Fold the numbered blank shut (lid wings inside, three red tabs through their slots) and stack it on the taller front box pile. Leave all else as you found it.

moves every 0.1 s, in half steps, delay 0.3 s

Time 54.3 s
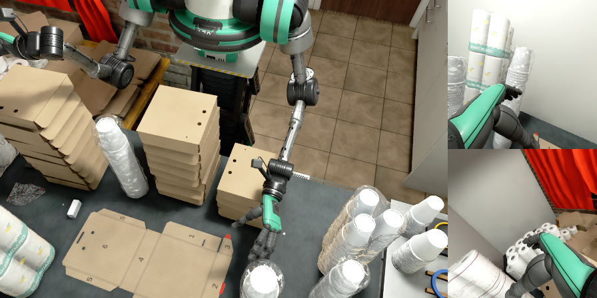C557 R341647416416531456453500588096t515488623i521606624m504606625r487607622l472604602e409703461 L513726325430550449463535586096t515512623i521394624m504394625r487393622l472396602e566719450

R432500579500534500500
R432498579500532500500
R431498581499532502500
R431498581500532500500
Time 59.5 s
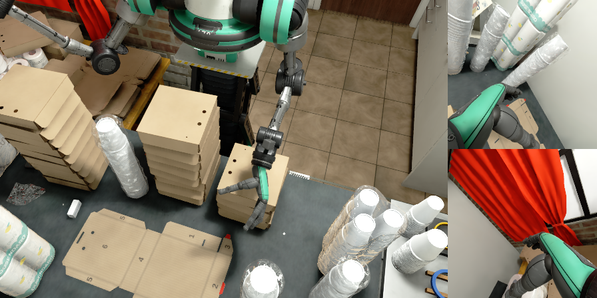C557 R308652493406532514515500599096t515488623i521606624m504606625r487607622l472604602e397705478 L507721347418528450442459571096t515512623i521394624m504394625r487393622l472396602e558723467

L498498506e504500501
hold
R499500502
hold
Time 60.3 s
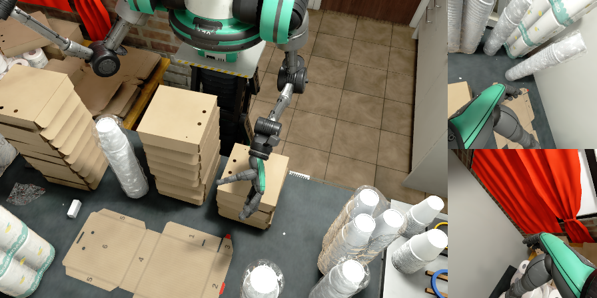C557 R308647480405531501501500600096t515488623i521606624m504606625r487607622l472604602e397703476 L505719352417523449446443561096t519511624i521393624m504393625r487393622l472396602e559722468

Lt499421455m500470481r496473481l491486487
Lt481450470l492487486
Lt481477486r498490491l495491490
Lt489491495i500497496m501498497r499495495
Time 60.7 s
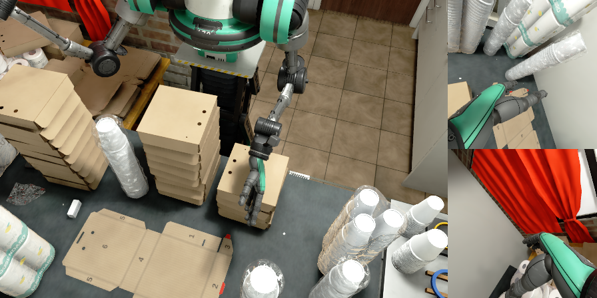C557 R308647480405531501501500600096t515488623i521606624m504606625r487607622l472604602e397703476 L505719352417523449446443561049t577421589i526361602m504353609r484366608l465386596e559722468

Lt494496499
Rt517509502i501507497m500503500r500501500 Lr500499499
Rt548539497i502520490m500516497r499508497l499502499 Lm500499499
Rt559569479i504529482m500529491r498521491l496506496
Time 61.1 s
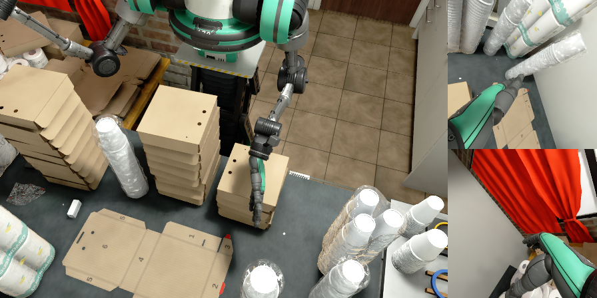C557 R308647480405531501501500600096t515488623i521606624m504606625r487607622l472604602e397703476 L505719352417523449446443561029t557397574i526359600m504347603r482355598l461379588e559722468

Rt538588459i505531476m500537482r497526486l492512490
Rt499579455m500530481r496526482l491514488
Rt482550470m501515489r497516486l492513487
Rt482524485m501507493r498509491
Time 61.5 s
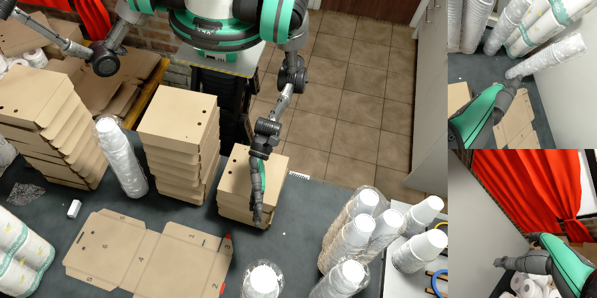C557 R308647480405531501501500600068t578552606i525634608m504636617r486626613l468609599e397703476 L505719352417523449446443561029t555396575i526359600m505346602r482355598l461379588e559722468

Rt489509495i500503496r499505495
Rt493504499m500502497l499502497 B500501500
Rl499502497 B500507500
B499518500
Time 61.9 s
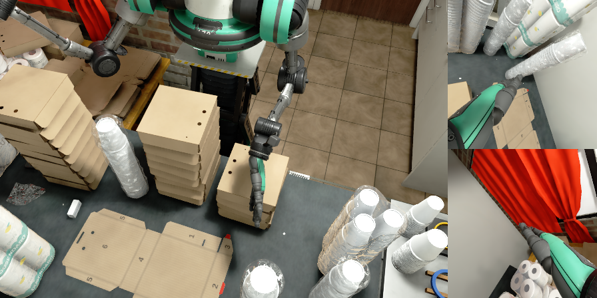C557 R308647480405531501501500600030t560602574i527641600m505653603r482643599l461621588e397703476 L505719352417523449446443561029t555396575i526359600m505346602r482355598l461379588e559722468

B499531500
B499541500
Rt501499500 B499546500
B498546500
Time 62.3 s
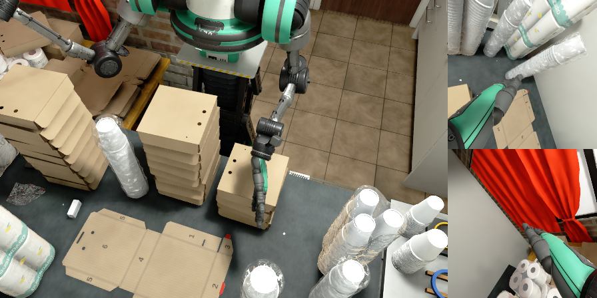C557 R313649479405532501501500600028t555604574i526641600m505654602r482645597l460620588e404703474 L510719350418524449445443561029t555396575i526359600m505346602r482355598l461379588e566722466

Rt501500500 B499541500
Rt500501500 B499531500
B499519500
L489498504498500499500 B499507498
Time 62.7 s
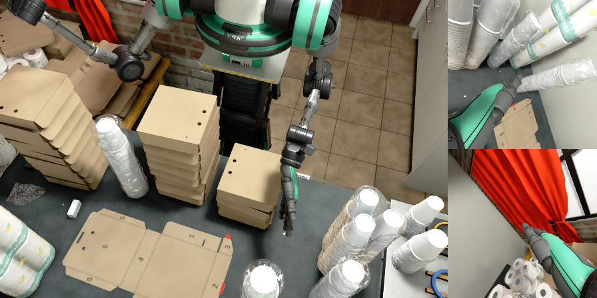C557 R335646472405530502501499600029t556603574i526641600m505654602r482645597l460620588e422703468 L531719344417523449446442561029t555396575i526359600m505346602r482355598l461379588e584722460

Rt501500500 B495499490
Rt500500501 B488495476
B479494460
Rt499500500 B473493446
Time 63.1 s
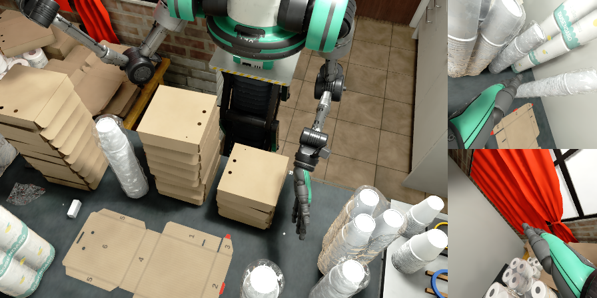C557 R338647473405531503503499600028t556604574i526641600m505654602r482645597l460620588e426703468 L534720343417523450447443562029t555396575i526359600m505346602r482355598l461379588e589722459

L506494509 B467492436
B464491430
B461491428
B463491428
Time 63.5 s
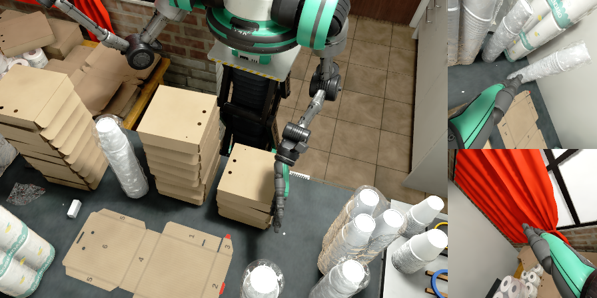C557 R340647511406531517517499598028t555604574i526641600m505654602r482645597l460620588e427703494 L514719353410523462456443569029t555396575i526359600m505346602r482355598l461379588e586722461

B465492432
B470492441
B476494453
B484496467
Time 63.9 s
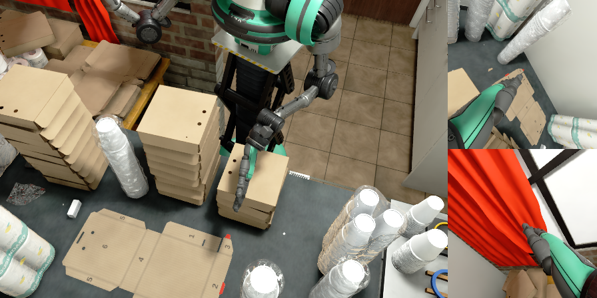C557 R353647566412531536537500593029t556604574i526641600m505654602r482645597l460621588e435704530 L491719375404523482471443577029t555396575i526359600m505346602r482355598l461379588e585722466

B493498482
R494500491500500500500
R493502492
hold
